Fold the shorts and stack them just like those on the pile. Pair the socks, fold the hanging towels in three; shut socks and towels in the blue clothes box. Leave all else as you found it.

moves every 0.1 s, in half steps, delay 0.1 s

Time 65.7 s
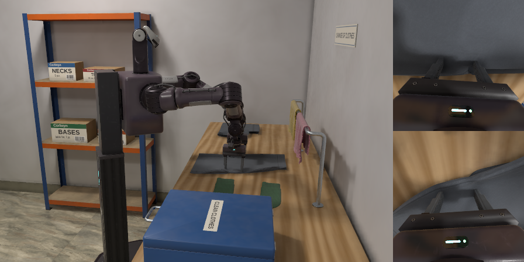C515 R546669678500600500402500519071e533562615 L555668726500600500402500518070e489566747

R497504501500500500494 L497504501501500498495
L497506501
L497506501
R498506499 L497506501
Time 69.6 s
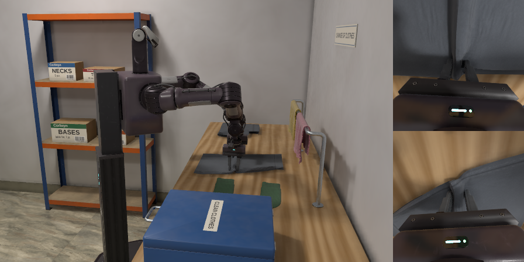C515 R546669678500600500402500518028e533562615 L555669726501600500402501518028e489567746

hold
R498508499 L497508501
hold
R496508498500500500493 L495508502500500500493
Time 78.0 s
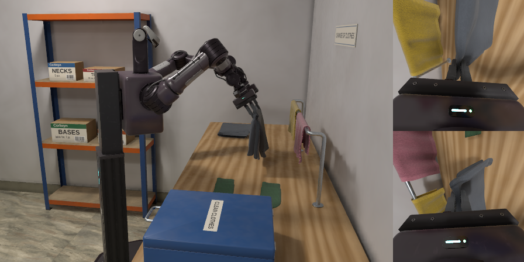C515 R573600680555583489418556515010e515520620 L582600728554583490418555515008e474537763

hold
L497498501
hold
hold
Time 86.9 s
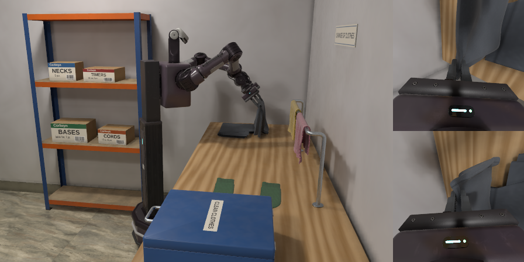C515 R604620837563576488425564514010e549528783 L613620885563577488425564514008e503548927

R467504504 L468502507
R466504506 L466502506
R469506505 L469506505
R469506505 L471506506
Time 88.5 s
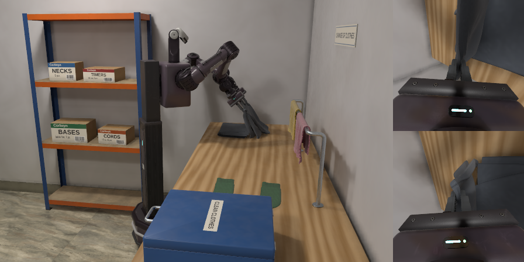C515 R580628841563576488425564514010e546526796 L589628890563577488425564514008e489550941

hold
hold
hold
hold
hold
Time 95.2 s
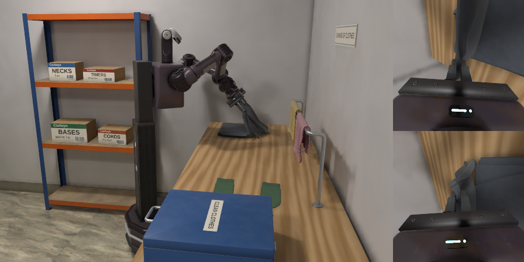C515 R580629841563576488425564514010e537530792 L589629890563577488425564514008e482551932

R505498504 L505498504 B495499500
hold
hold
hold
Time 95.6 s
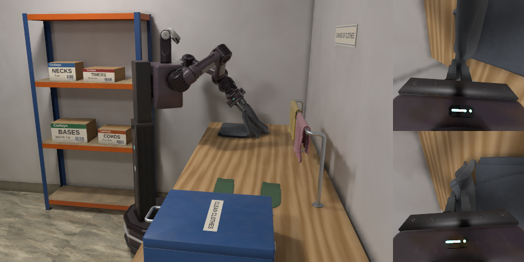C515 R579629841563576488425564514010e535530792 L588629890563577488425564514008e481551931

hold
hold
hold
hold
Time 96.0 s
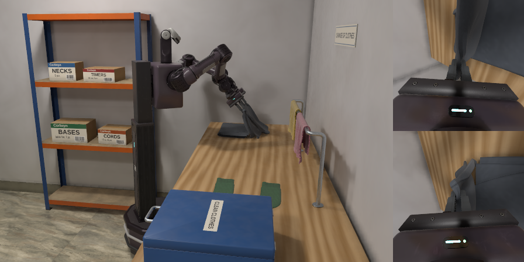C515 R579629841563576488425564514010e535530792 L589629890563577488425564514008e481551931

hold
hold
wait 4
R487508500 L487506500
R475516501 L475514501
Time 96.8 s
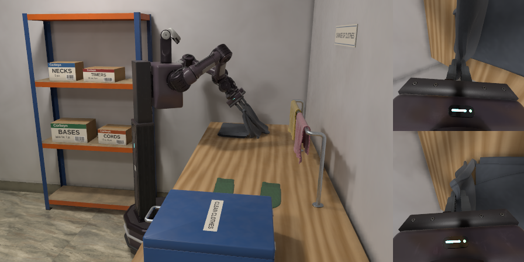C515 R579629841563576488425564514010e535530792 L588629890563577488425564514008e481551931

R470518503 L469518505
R469518505 L471518506
R471518504 L471518504
R472518502 L472518502
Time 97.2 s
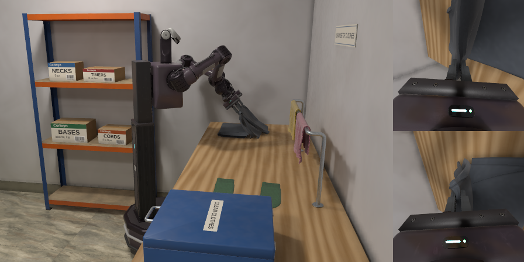C515 R573633843563576488425565514010e535532795 L582633891563577488425564514008e477553934

R472518502 L472518502
R472518502 L472518502
R472520502 L473518505
R472520502 L474520503
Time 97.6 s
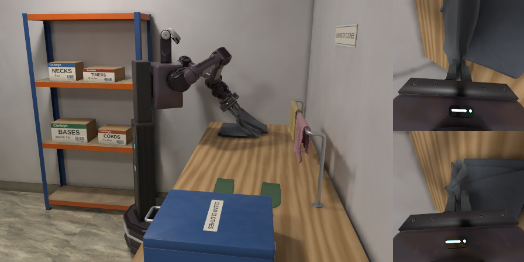C515 R568638844563576488425565514010e535535799 L577638892563576488425564514008e474555937

R474520503 L474520503
R474522503 L474520503
R475522501 L474520503e493506505
R475520501 L475520501
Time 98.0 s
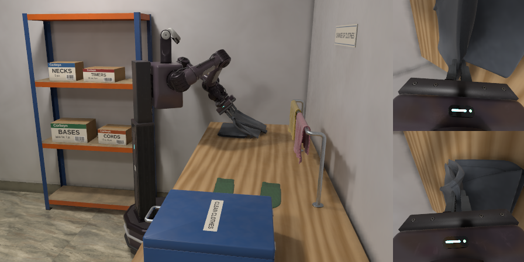C515 R562643845563576488425564514010e535538803 L571643893563577488425564514008e470557940

R475520501 L475518501
R474520503e491512522 L472522502
R474520503 L474520503501500498500
R475518501501500498500 L476518504499500497500
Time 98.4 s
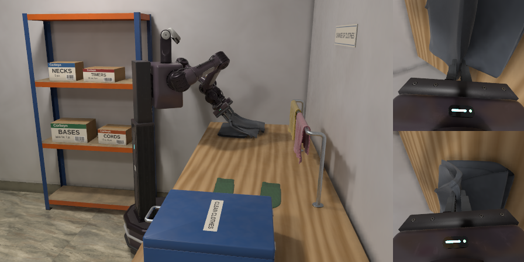C515 R557648846563576488425565514010e534541808 L566648894563576488425565514008e468559941

R478518500 L477518502499500497500e481520511
R477518502499500497500 L477518502500500496500e479526512
R477518502500500496500 L476516499e481526511
R475518501500500496500 L476516504499500497500
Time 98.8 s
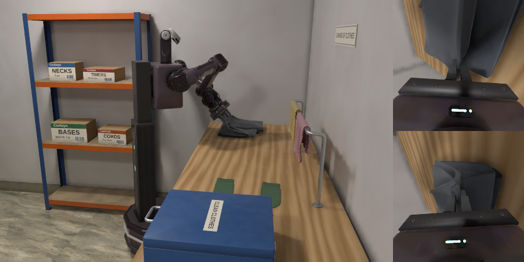C515 R552652847565575488426566514010e532545813 L561653895565575488426566514008e463563944

R478516500 L479514503499500497500
R479514501499500497500 L479514501
R482512500 L484510501499500497500
R484510501 L484512501499500497500e485520508
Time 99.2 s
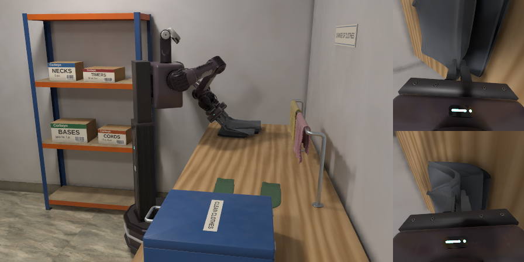C515 R548656848567573487428568514010e529549818 L557656896566574488427567514008e459566946

R489506499 L487506498e491514505
hold
hold
hold
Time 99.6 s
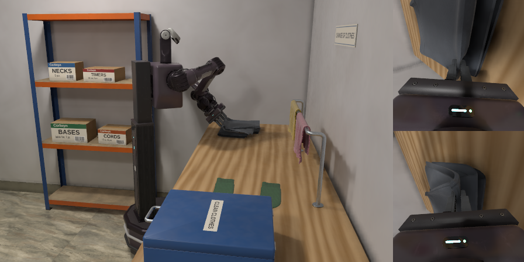C515 R546657848567573487428568513010e528551820 L555657896567573487428568513008e456568947

hold
hold
L499498497
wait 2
R496496498500500500510 L499496497502500501503
R496494498500500500512 L498494499502500501514
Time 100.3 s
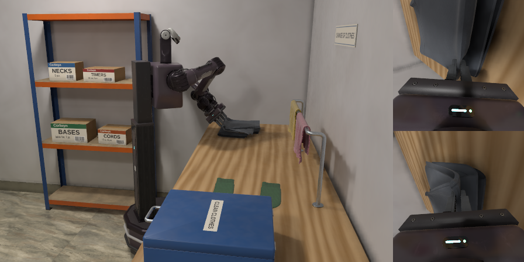C515 R546657848567573487428568513010e528551820 L555657896567573487428568513008e457568947

R496494498502500501500 L498492499502500501500
R496494498501500503520 L496494498501500503521
R496494498501500503500 L496494498501500503500
R496496498503500504508 L496494498501500503508
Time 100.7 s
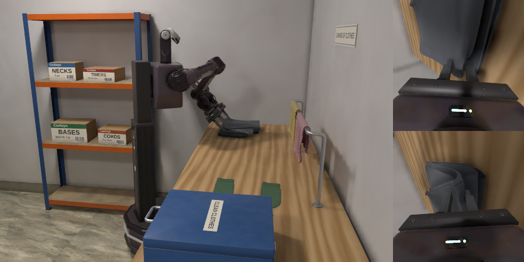C515 R545656848566574488427567514030e528550819 L555656896566574488427567514029e457567946

R496496498502500505500 L496494498500500504500
R495494497500500504500 L494494499502500505500
R487492498500500509500 L487492500502500510500
R479488501503500512500 L479488501503500512500
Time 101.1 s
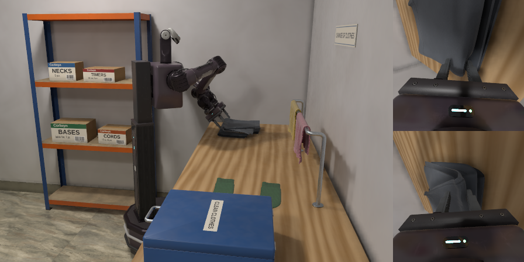C515 R544655848563577488425564514037e530549817 L554655897563577489424564515037e457566946

R475486501504500515500 L477486502504500515500
R474486503504500515503 L475486501504500515503
R474486503504500515500e506482483 L475484501504500515500
R477484502502500514500e501476485 L476484504504500515500
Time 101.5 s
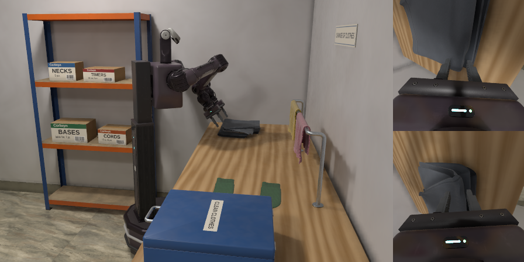C515 R539653849554584490418555516037e532546812 L549653898554584490418555516037e457563946

R482474500504500515500e507472472 L481474502503500517500
R489466499505500518505e508464461 L487466498503500517505
R492462498504500520500e508464457 L493460497505500518500
R492460498502500519500 L492460498504500520500
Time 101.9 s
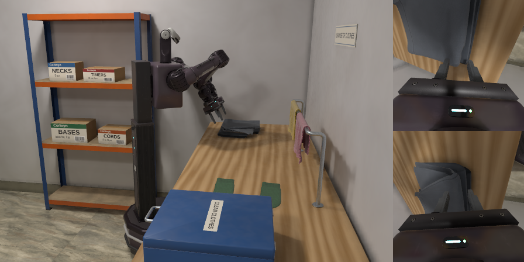C515 R536647850543590492412544517043e533539807 L545647898543590492412544517042e459558945

R492458498503500517500 L493456501502498519500
R493458497505502518504 L493458501503498517505
R507458481505506513500e501464447 L504456500500490513500
R524456460505510509504e494456439 L517456502497478510503
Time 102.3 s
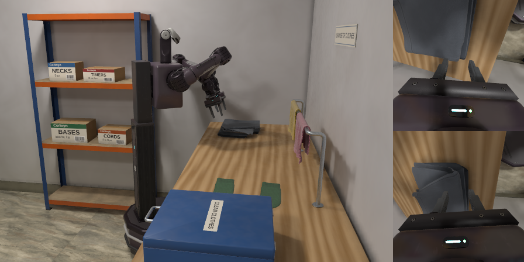C515 R535638849530595495407531519047e536534796 L544638899531595494406531516047e463552942

R532454453504514506500e501468429 L524454505496474509500
R533454451505514507503e505482425 L524454505496474509504
R533454451505514507500e503486426 L523452507497474507500
R530454452504514506503 L523452507495474506503
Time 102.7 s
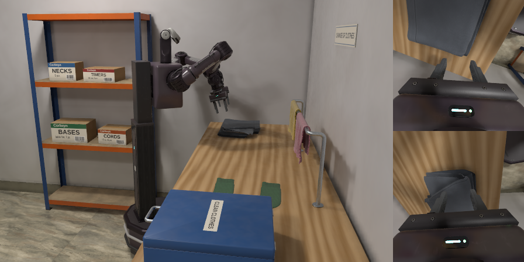C515 R542628840525597495408525529054e535526781 L550628900525597497403525496054e468547938

R530454452504512506500 L523454507494474508500
R532454453504512506504 L523454507496474509503e529468467
R532454453504514506500 L524454505497474507500e525458461
R528458456505514504500 L521456503497474507500e522462464
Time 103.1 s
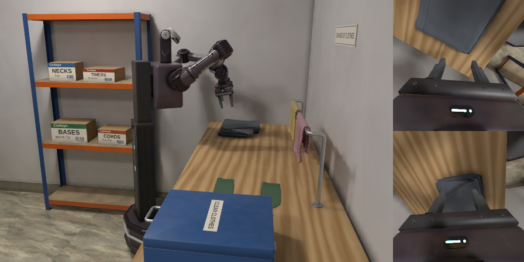C515 R549618830519598496410519539061e534524764 L555618902520598497405518476060e473542933

R516474472 L510472503497484505500e516480477
R504490491 L502490501
hold
hold
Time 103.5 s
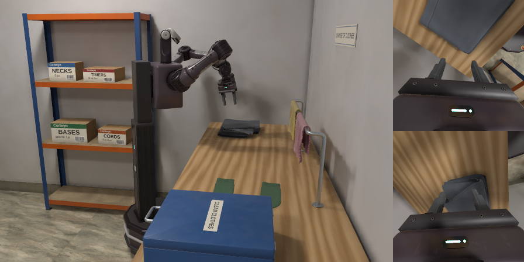C515 R553613825518598497411517543061e532523756 L557613902517599497407515467060e475536928

hold
hold
B500499499
L498498499 B499495497
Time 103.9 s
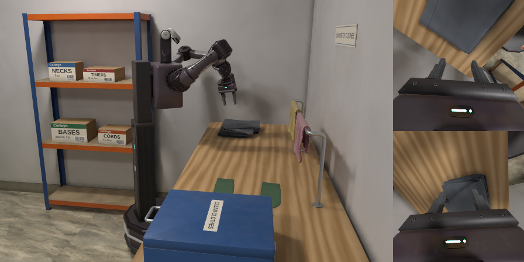C515 R553613825518598497411518543061e532523756 L557613903517599497407515467060e475536928

B498490495
B497484492
B496478489
B495473486
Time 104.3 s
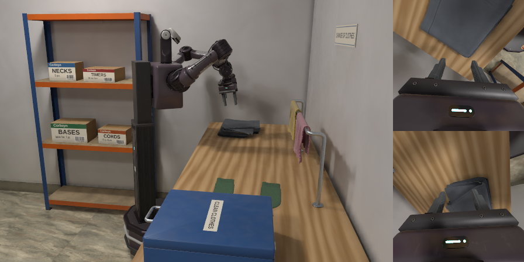C515 R553613818518598496412518545061e532523751 L560613896517599497406515469060e478536924

B495468484
B494464482
B492459479
B491455477
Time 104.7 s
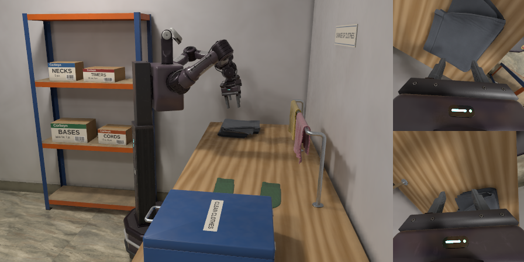C515 R556613797518598496415518549061e532523733 L567613874517599496405515474060e486536908

B491451475
B490448473
B489444471
B488441470
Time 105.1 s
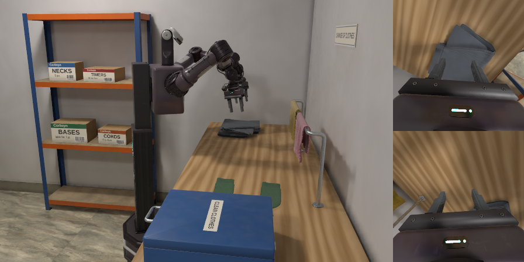C515 R558613765517598494419518556061e529523704 L575613842516599495403515481060e496536883

B488439468
B487436467
B487434466
B487433465
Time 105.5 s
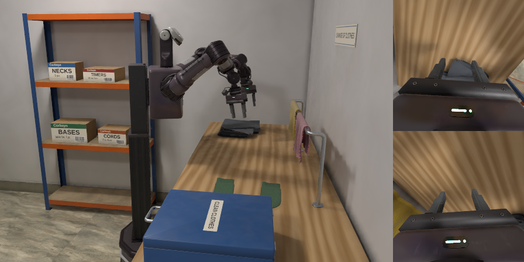C515 R557613726517598492425518563061e522523669 L581613800516599493402515491060e506536850

B487432464
B486431465
B486431465
B486432465
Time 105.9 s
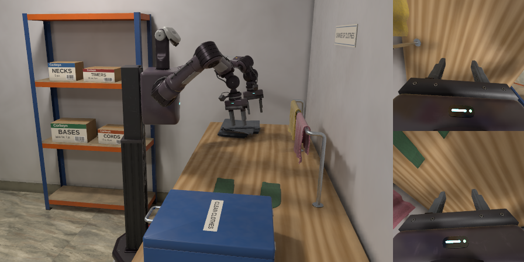C515 R551613683516598491432517571061e510523630 L583613754515599492401515502060e514536812

B486432465
B487433465
B487435466
B487437467
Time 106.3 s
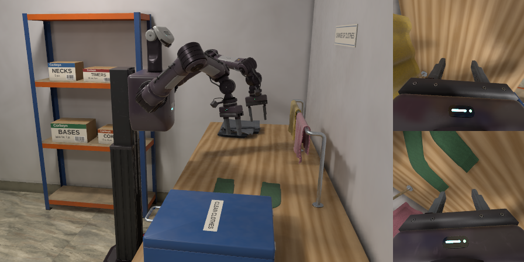C515 R541613641515598489440517578061e494523593 L580613708514599490402515512060e518536773

B488438469
B489441470
B489445471
B490448473
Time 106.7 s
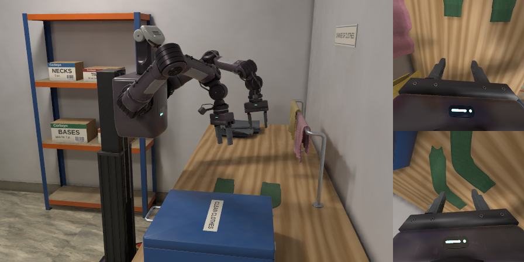C515 R528613605514598488448517584061e476523561 L574613668513599489404515522060e518536738

B491452475
B492456477
B493460480
B494465482
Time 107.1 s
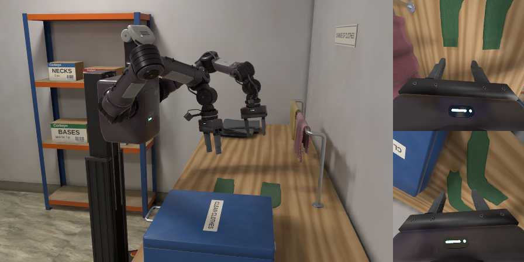C515 R515613578513598487454517587061e460523537 L566613637512599488405515529060e515536710

B494470484
B495475487
L497500505498500499500 B496479490
B498485492
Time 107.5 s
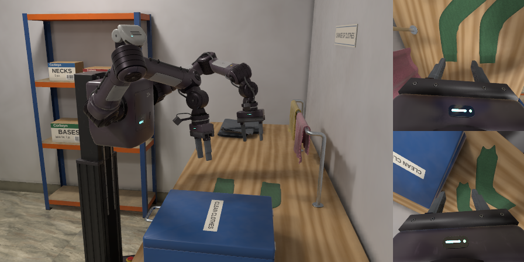C515 R507613562512598487458517589061e449523523 L560613619512599488407515533060e513536693

B499490495
hold
hold
hold
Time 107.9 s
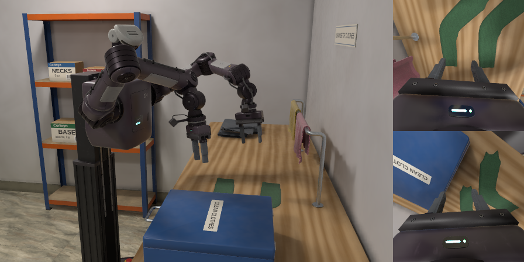C515 R504613557512598486460517590061e445523518 L558613614512598487407516534060e511537687

hold
hold
hold
hold
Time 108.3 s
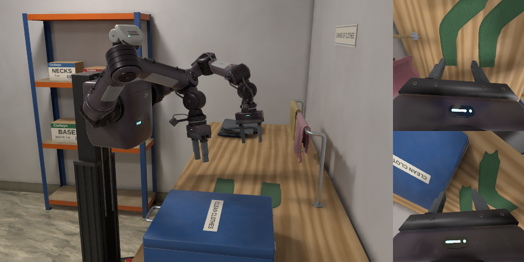C515 R504613558512598486460518590061e445523518 L558613615512598487407516534060e512537687

hold
hold
R506508505499488502497 L504508506499486502500
R514518509501476503500 L508518511501472503497
R515522510501472503500 L512522512501468503500
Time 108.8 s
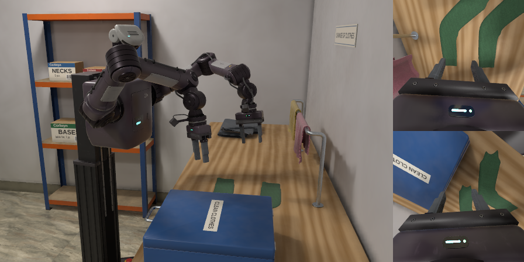C515 R505614558512598486456518588061e446523518 L558614615512598487406515530060e512537687

R515522510501472503500 L513522511498468504500e505508489
R515522510500470504500 L511522510498468504500e505506489
R515520510501470503497 L510520512501468503497
R515522510501472503500 L510520512501468503500
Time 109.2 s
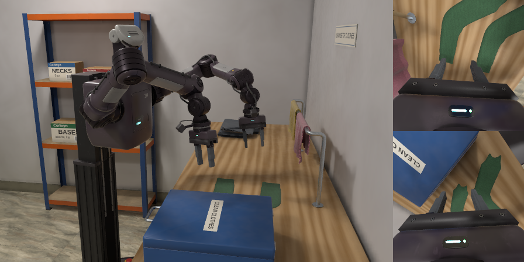C515 R509619560511599490437515576058e450525520 L562619617512599490401512506057e513539686

R515522510501472503500 L508522511500468504500
R515522510500472504500 L510522512500468504500
R515520510500472504497 L510522512499468502497
R514520511501472503500e520504519 L510520512499468502500
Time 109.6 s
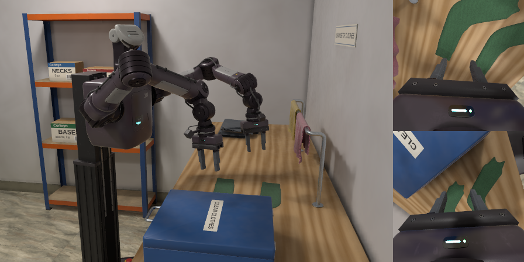C515 R513624562510599492422513561055e454527521 L564624620511599493402509482054e515543685

R514522511501472503500 L510520512500466504500
R515520510499472502500 L510520512500468504500
R514522507501472503497 L510522512501468503497
R515522510501472503500 L508522511501468503500e504506482
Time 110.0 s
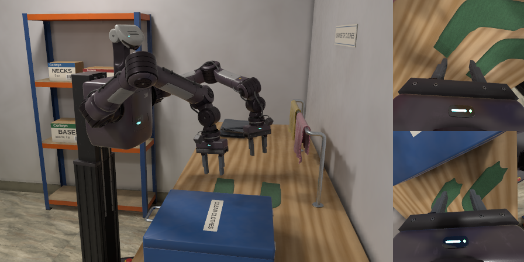C515 R517629565509599494410511543052e458528525 L567629622509599495410506458051e516546684

R514520509501472503500 L509520509500468504500e502498479
R514520509501472503500 L510518512499468502500e504506482
R514522509500472504497 L508520511499468502497
R515522510500470504500 L510522512500468504500
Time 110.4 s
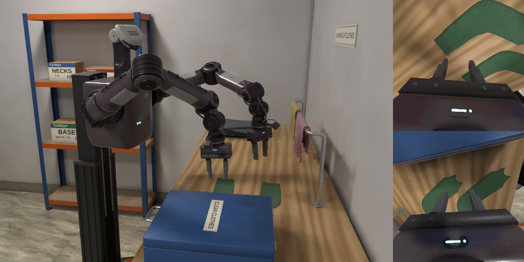C515 R521634567507600497403508522049e462530528 L570634624508600497423504437048e517547681

R515520510501472503500 L510522512500468504500
R515520510501472503500e523522513 L508522511501468503500
R514520509501472503497e523528511 L509520509501468503497
R514520509501472503500e523524516 L509520509498468504500
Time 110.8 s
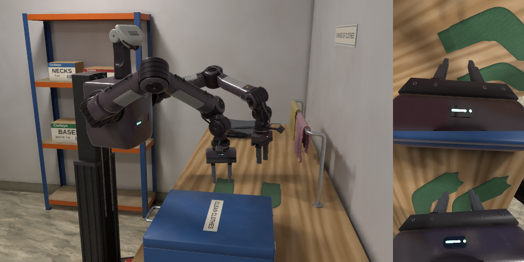C515 R525639569505600499400505500046e466534531 L573640627505600499441503420045e518552679

R514522509499472502500e523526516 L509520509498468504500
R515522510499472502500e523526518 L508522511501468503500
R515522510501472503497e522524519 L508520511501468503497
R514520507500472504500e521522521 L508520511501468503500
